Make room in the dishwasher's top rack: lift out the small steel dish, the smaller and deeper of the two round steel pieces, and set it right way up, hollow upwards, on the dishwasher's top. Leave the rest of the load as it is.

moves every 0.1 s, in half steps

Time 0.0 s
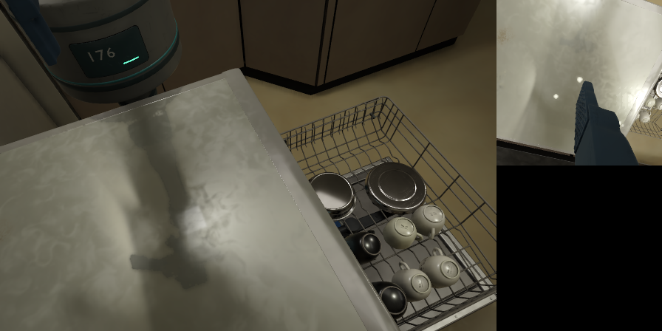C556 R443559326499600500592500538090e418445404

R500498502
R513504507
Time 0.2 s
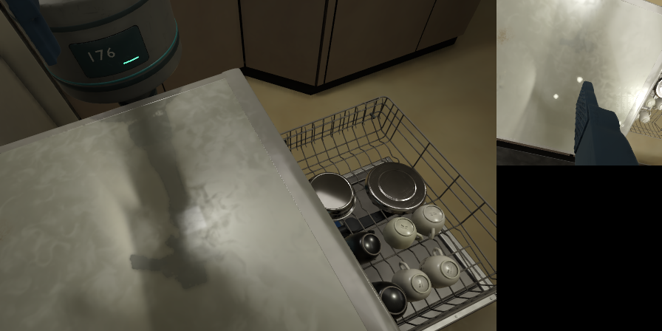C556 R443560326499600500593500538090e418445404

R536516518498498502500
R561528529495496506500
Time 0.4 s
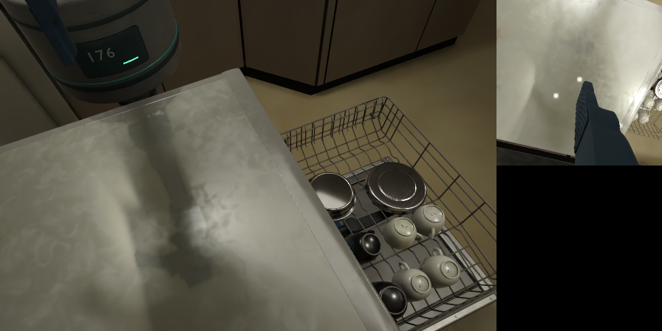C556 R448562328498600499592502539090e420445403

R579536537493496507500
R590540540495496508500
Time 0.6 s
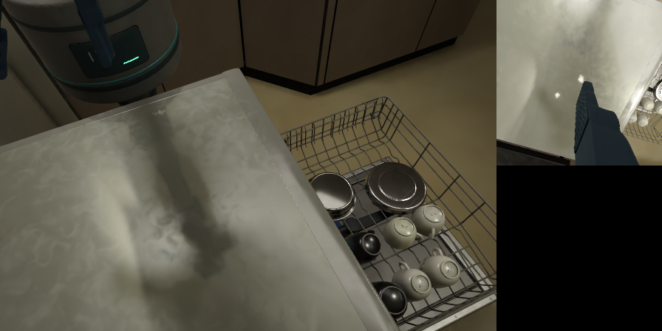C556 R457566332495600497591506540090e423446403

R592540540495494506500
R592542540493494505500
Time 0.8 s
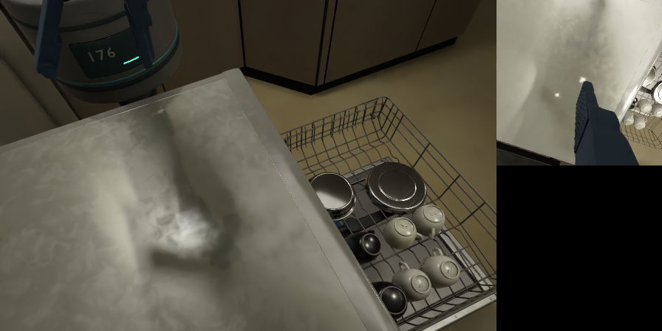C556 R467571336493600495590509542090e429447402

R592542542493496505500
R592542542495496506500
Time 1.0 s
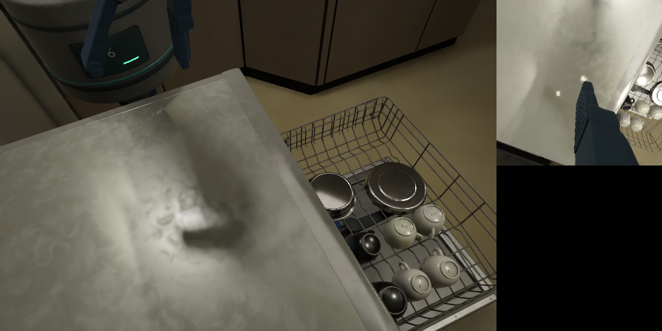C556 R477576341490599492590513543090e435449402

R592542540495494506500
R592542540493494505500
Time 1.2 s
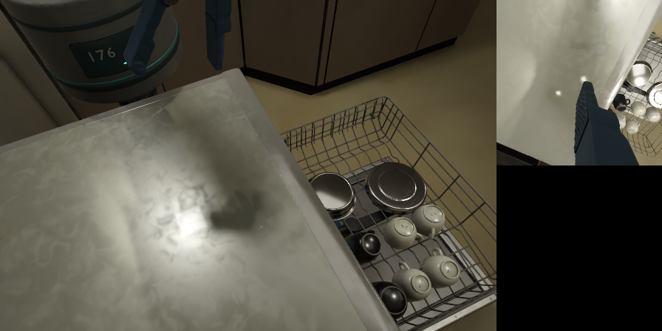C556 R487580345487599490588516545090e442451401

R592542540493494505500
R592542540496496504500
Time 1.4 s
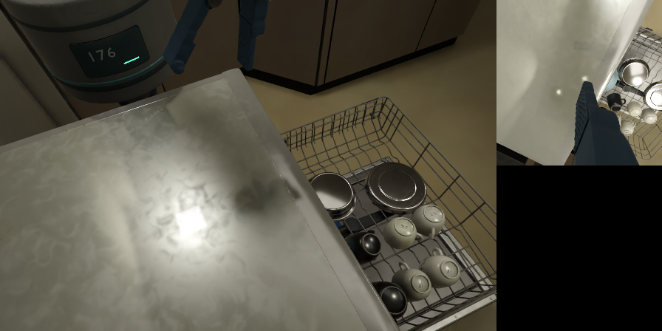C556 R497585349485598487587519546090e450455401

R592542540496496504500
R590542540495494506500
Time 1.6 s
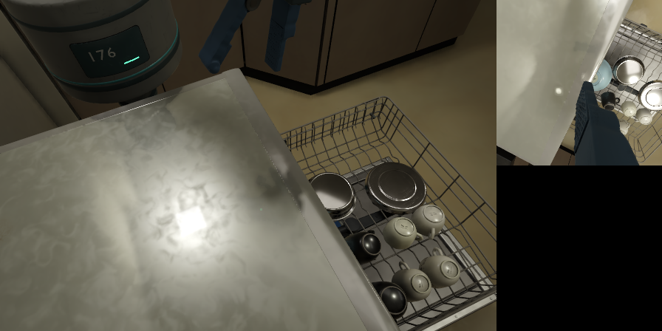C556 R507590353483597485586522547090e458459401

R590542540493494505500
R592542538493494505500
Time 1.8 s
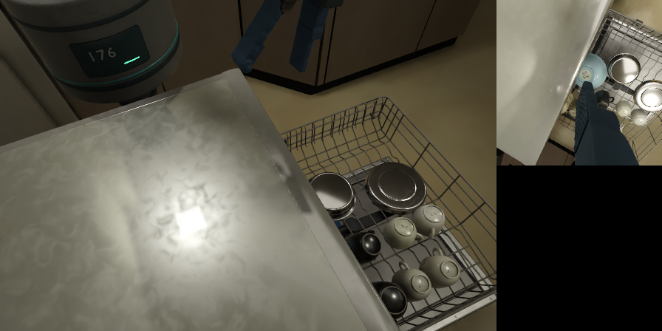C556 R517595358481596482584526548090e467465402

R590542538495494506500
R590542540496496504500
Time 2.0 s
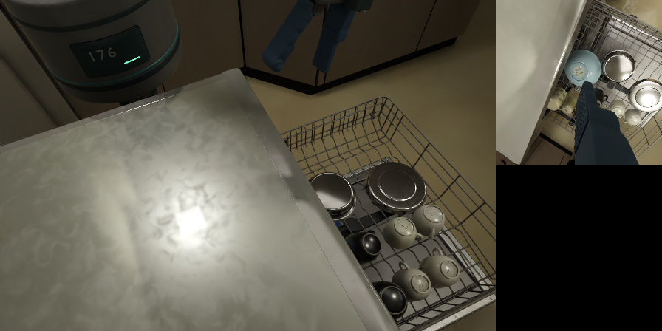C556 R526599362478596480582529549090e475471403

R590542540494496503500
R590540540493494505500
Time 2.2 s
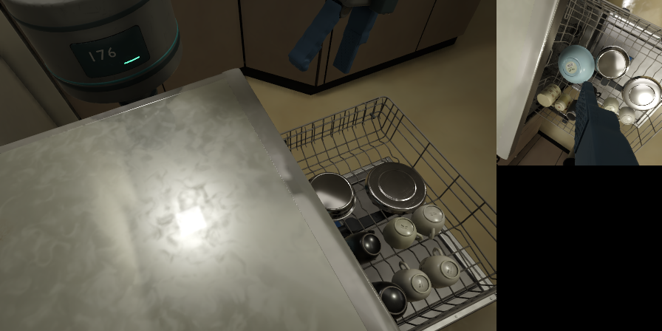C556 R536604366476595478581532549090e482478406

R587538537495494506500
R573532532496496504500
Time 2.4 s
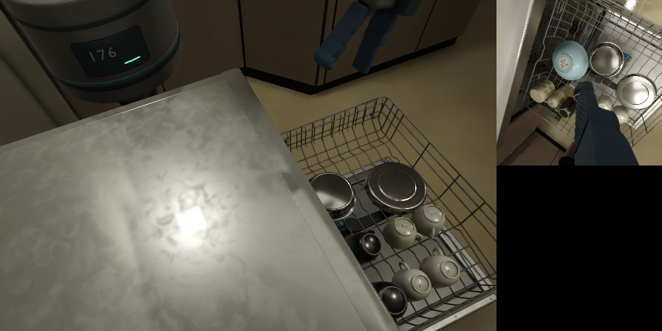C556 R546608370474594476579535550090e489486408

R554524524498496502500
R531514513498498500500
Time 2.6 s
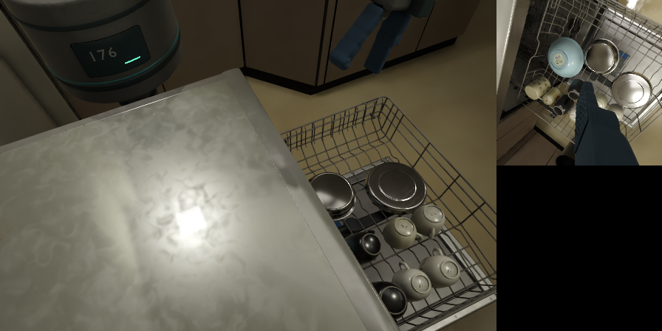C556 R551611372473593475578536551090e494492410

R510504505
hold
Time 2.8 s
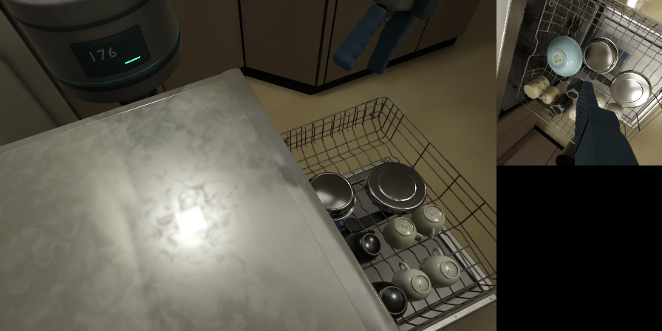C556 R552611372474593474578536551090e495494410

hold
hold
hold
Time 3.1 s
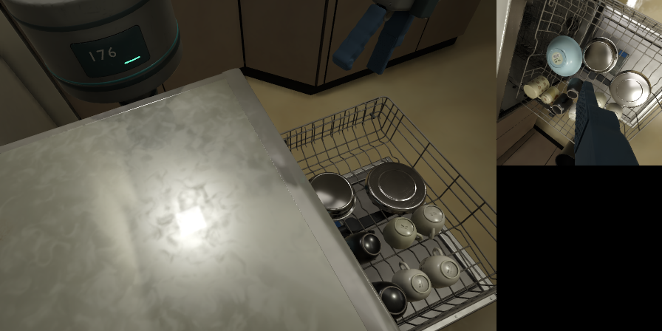C556 R551611372474593474578536551090e495493410

hold
R496494502
hold
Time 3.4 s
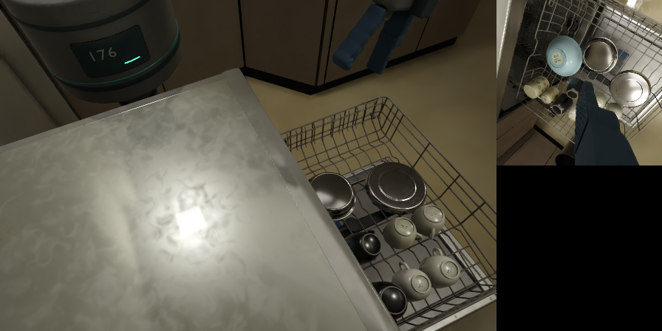C556 R551611372474593474578536551090e495493410

hold
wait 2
R498502502
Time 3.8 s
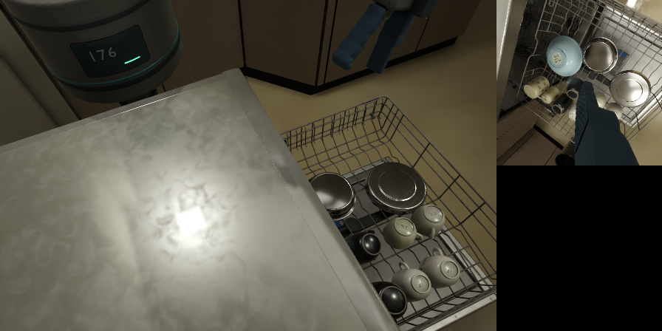C556 R551611372474593474578536551090e494493410

R498512502e504522498
R498522502e502534498
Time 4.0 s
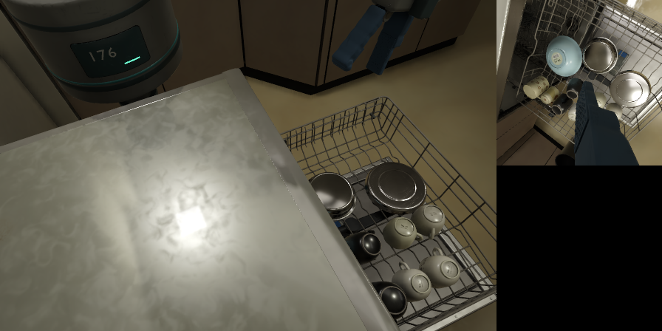C556 R551612372474593474579536551090e495494410

R496532502e502542498
R496536500e504546498
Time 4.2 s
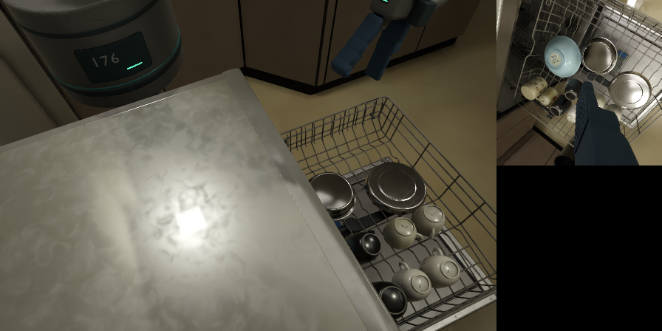C556 R551616372474593474578536551090e495498411

R498546500e506552499
R498550500e506554499
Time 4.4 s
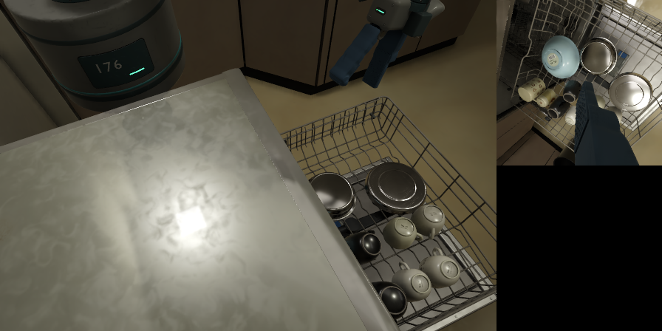C556 R551621372474593474578536551090e495503410

R498544502e504550498
R496538502e502548500
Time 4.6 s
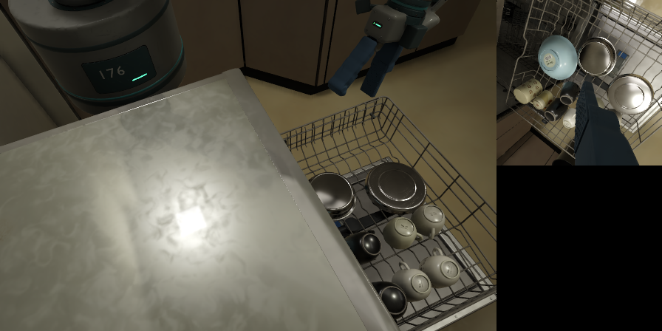C556 R551626372474593474578536551090e495508410

R496540502e502550500
R498542502e504552498
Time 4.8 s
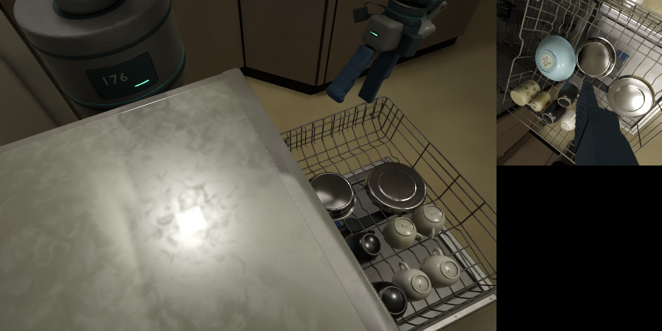C556 R551631372474593474578536551090e495512410

R498538502e504550498
R498538502e502548498
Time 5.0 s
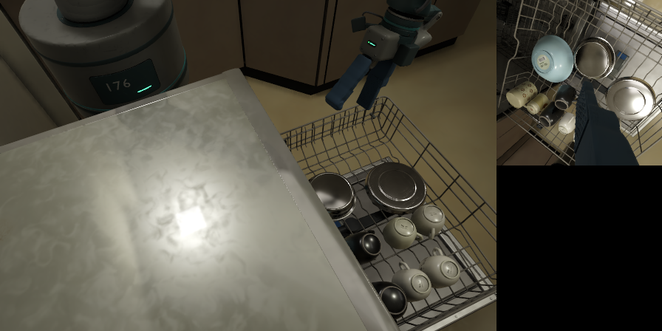C556 R551635372474593474578536551090e495517410

R498542502e504550498
R498540500e504550498
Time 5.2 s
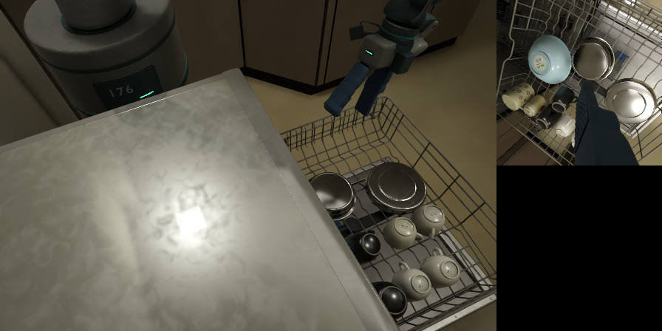C556 R551640372474593474578536551090e495522410

R498540500e502550498
R496540500e502550498
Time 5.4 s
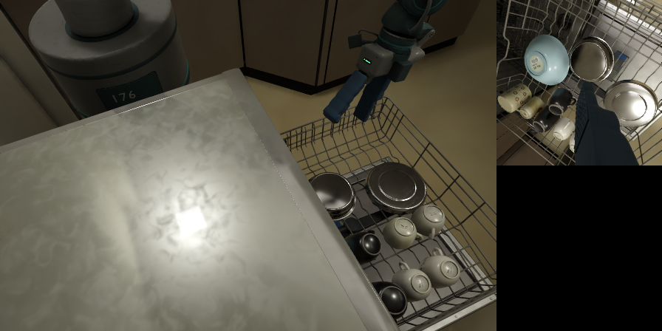C556 R551645372474593474578536551090e495526410

R498542502e504550498
R498538502e504548498
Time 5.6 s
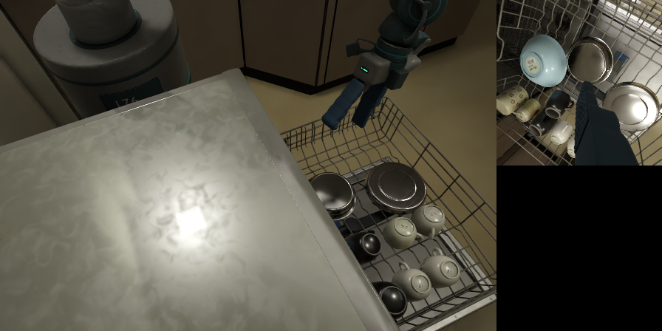C556 R551649372474593474578536551090e495531410

R498538502e502548500
R498540502e502550498
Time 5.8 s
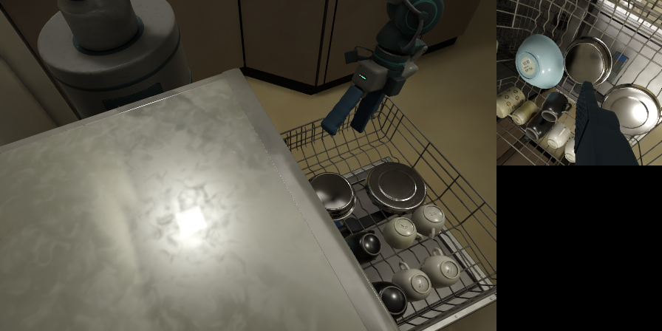C556 R551654372474593474578536551090e495535410

R498542500e504552498
R498542500e504550498
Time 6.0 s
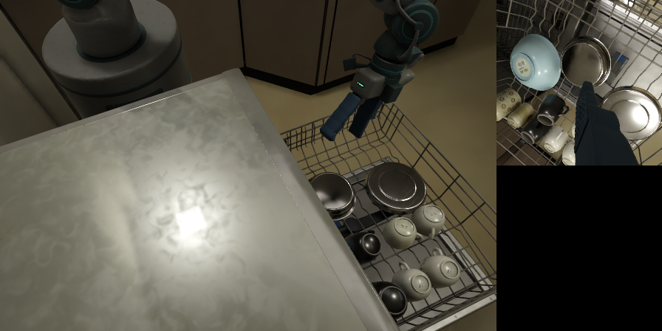C556 R551659372474593474578536551090e495540410

R498540500e502548498
R498538502e502546500
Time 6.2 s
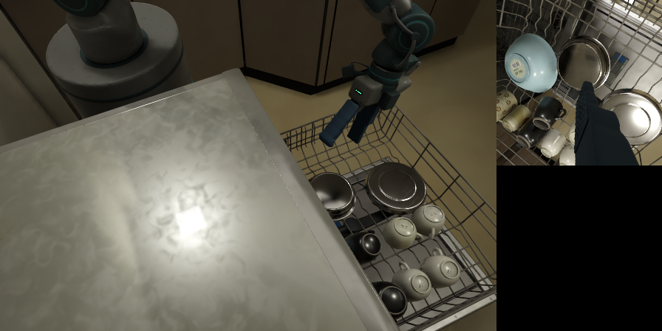C556 R551663372474593474578536551090e495545410

R498538502e502546500
R498534502e502544500
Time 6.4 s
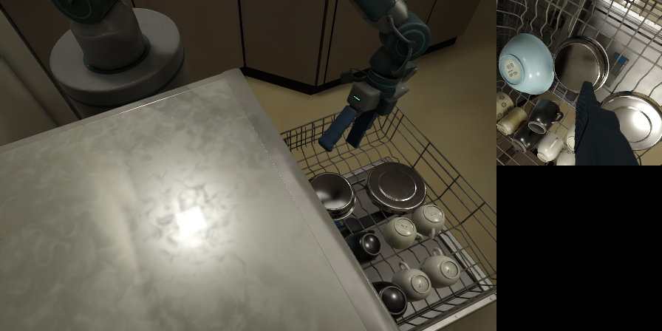C556 R551667372474593474578536551090e495549410

R498528502e500542500
R498518502e500532500
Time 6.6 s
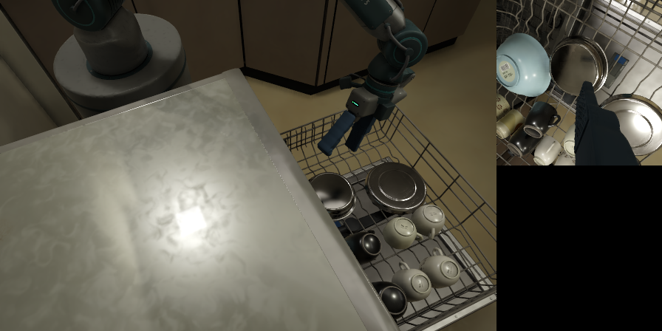C556 R551671372474593474578536551090e495553410

R498508500
hold
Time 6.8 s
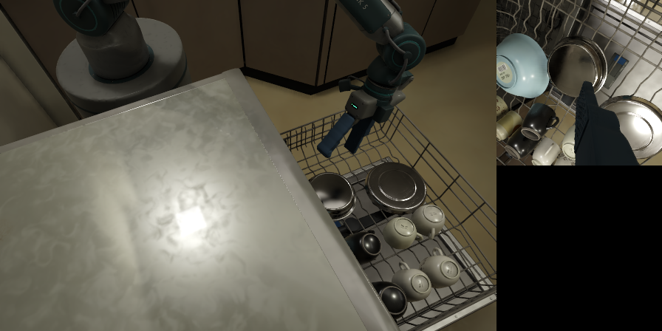C556 R551672372474593474578536551090e495555410

R498498500
hold
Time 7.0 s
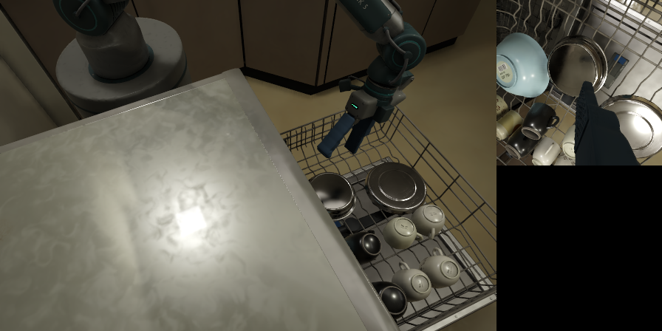C556 R551672372474593474578536551090e495554410

hold
R494500499
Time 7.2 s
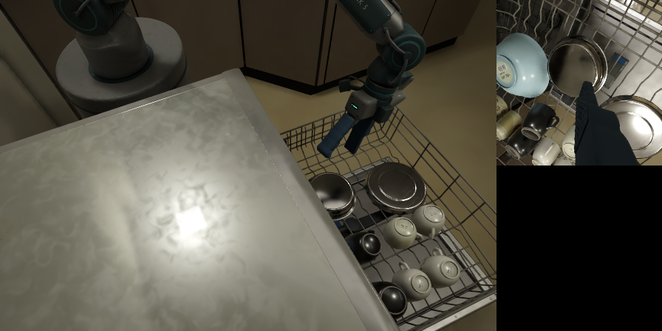C556 R551672372474593474578536551090e495554410

R479510494
R461522488
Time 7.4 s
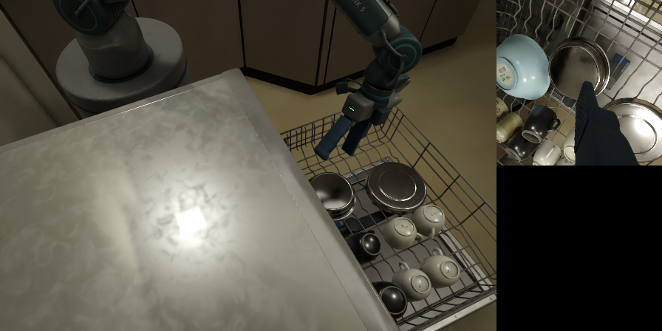C556 R549674371474593474578536551090e494554410

R440536479
R426546474
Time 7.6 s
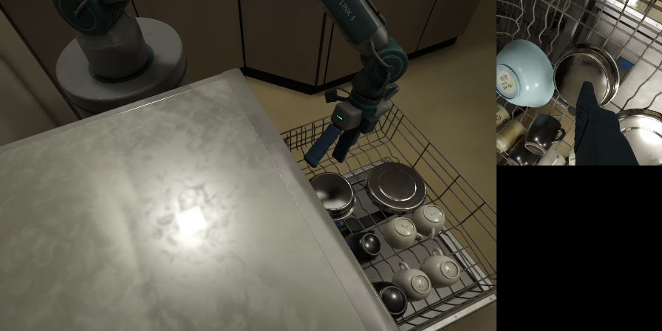C556 R542679369474593474578536551090e493553408

R419550471
R418550473
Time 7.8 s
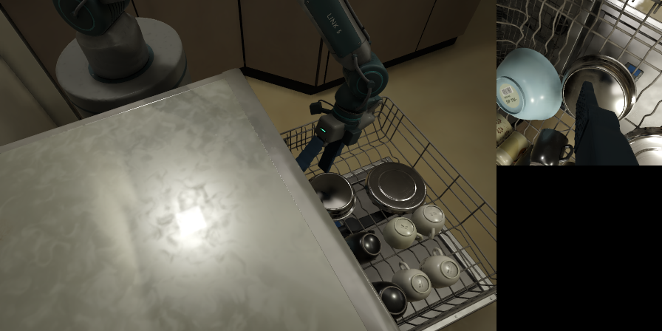C556 R534684366474593474578536551090e492552405

R422552474
R430554476500500502500
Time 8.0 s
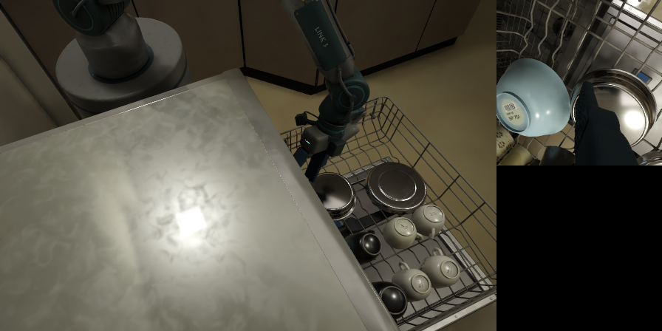C556 R526690363474593474578536551090e491552402

R450554483
R473552491
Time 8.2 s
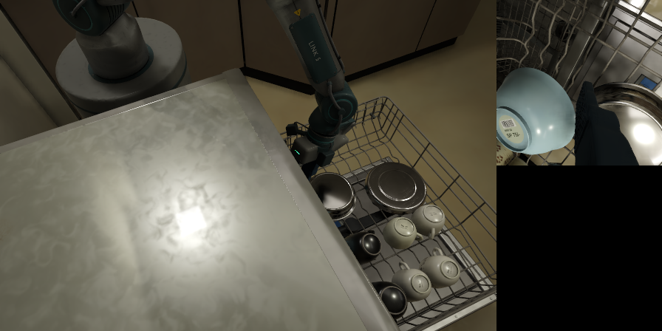C556 R521696361474593475578536551090e491555399

R490546497
R502538500
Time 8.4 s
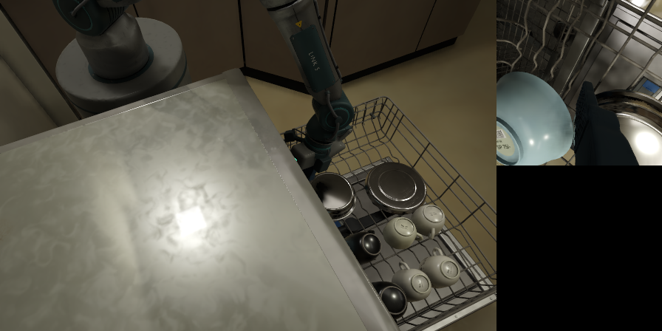C556 R521701361473593475578536551090e492559398

R510522501
R516506500
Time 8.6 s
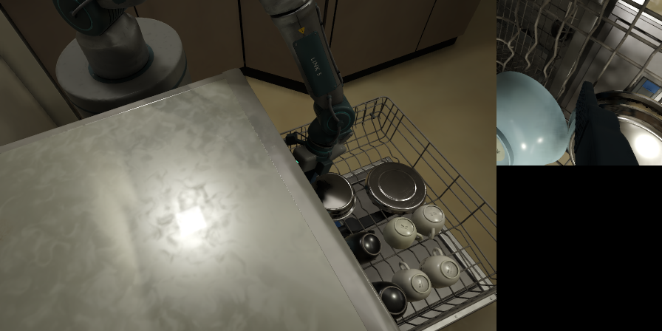C556 R522703361473593474578536551090e494562398

R518496500
R516492500
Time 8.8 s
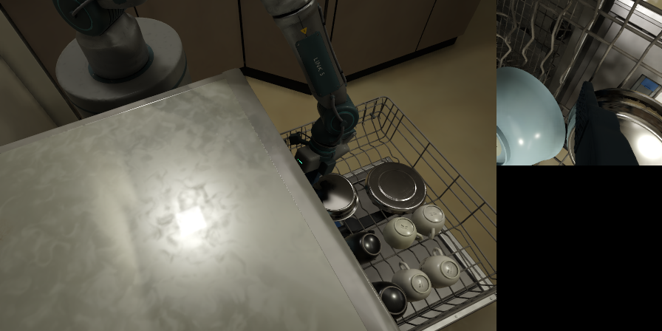C556 R524703361473593474578536551090e494562398

R508478501
R504460502498498500500
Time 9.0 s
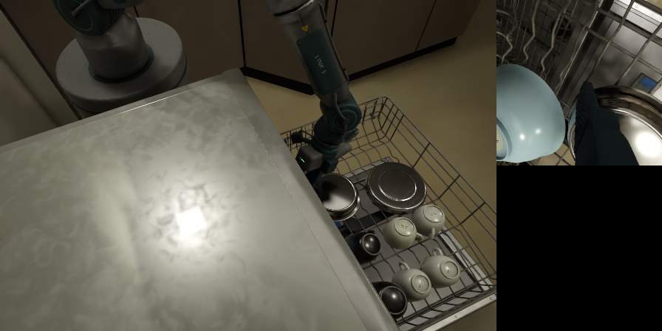C556 R525701361473593474578536551090e494562398

R520444504492496499500
R545444509486494499500
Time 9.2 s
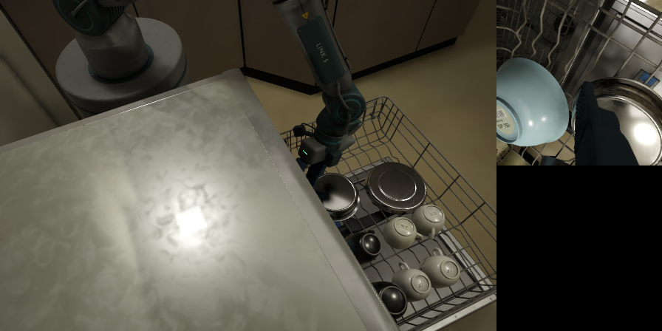C556 R528695361474592470577538551090e493558400

R579462514476490499500
R599486519470486499500
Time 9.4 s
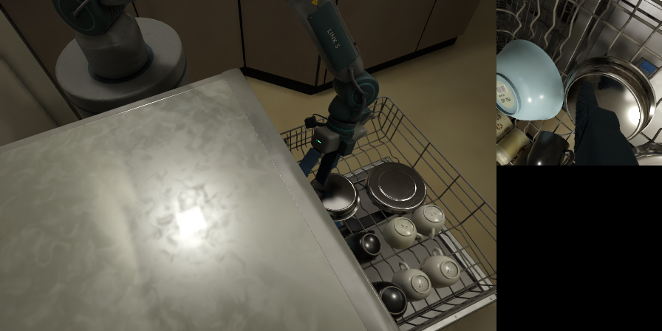C556 R537692363476589461575542550090e495558405

R608500522466486498500
R606500521464486498500
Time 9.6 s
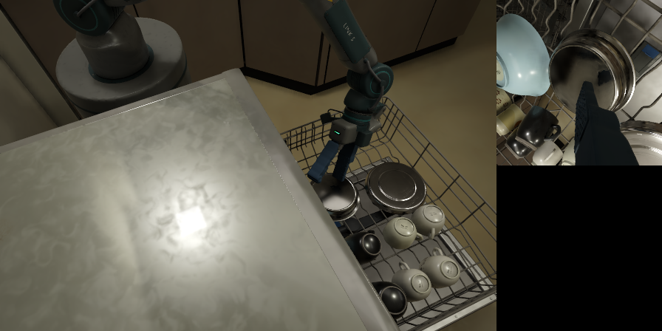C556 R549692365479584450573548548090e500564411

R598512521468486499500
R583526517474488497500
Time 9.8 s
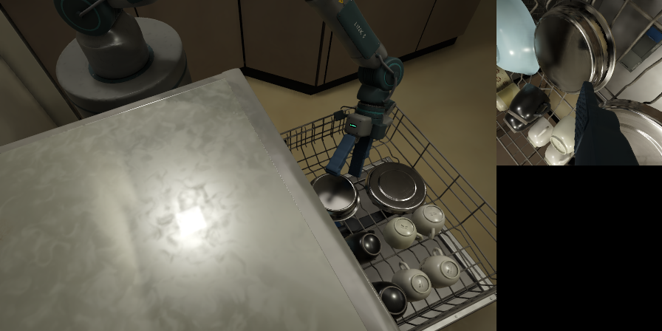C556 R559694367481578440571553546090e504573417

R549540509484492498500
R519542506
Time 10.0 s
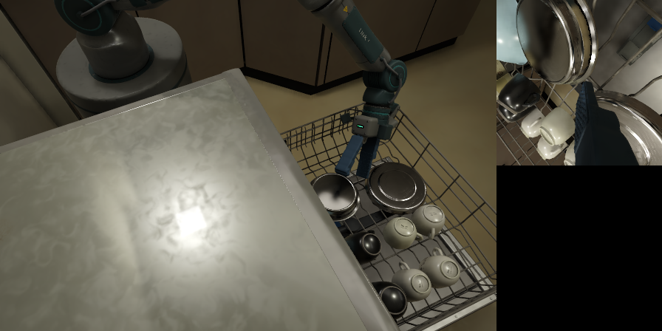C556 R563698368482575436570555545090e507581420

R502528500
hold
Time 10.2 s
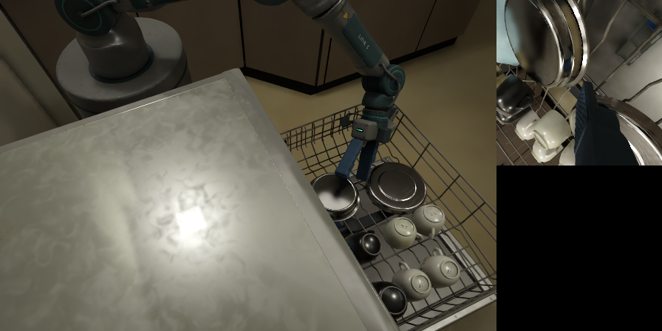C556 R564701368483575436570555545090e507585420

hold
R498498502
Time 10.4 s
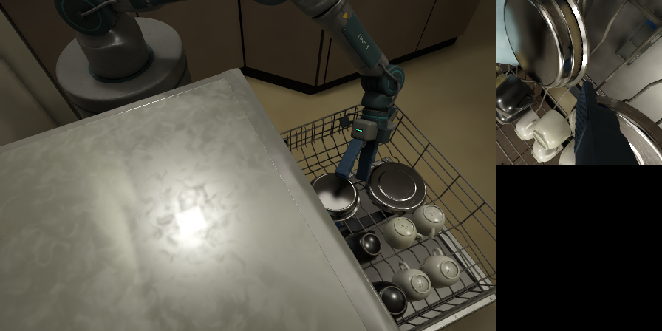C556 R564701368483575436570555546090e507585420

hold
hold
R498506496498502498500
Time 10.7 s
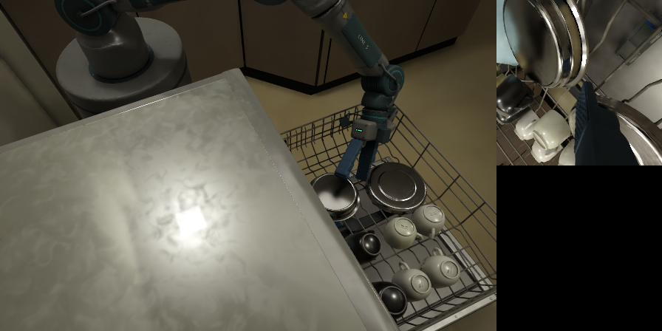C556 R564701368483575436570555545090e507585420

R499516490498504496494
R495520489
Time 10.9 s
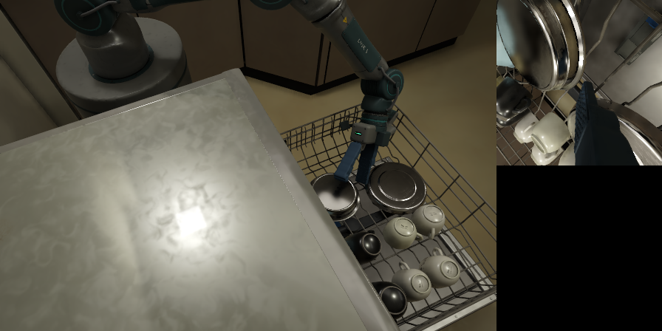C556 R564703367483575436572554544090e508587420

R493518491500502498490
R491516493
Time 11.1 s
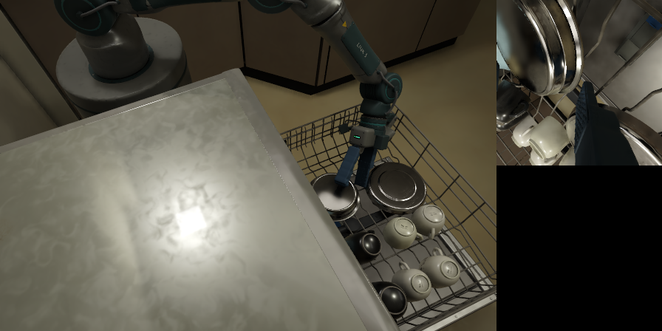C556 R563706366483575436572554544080e508589419

R491514493
R490510495500498500500
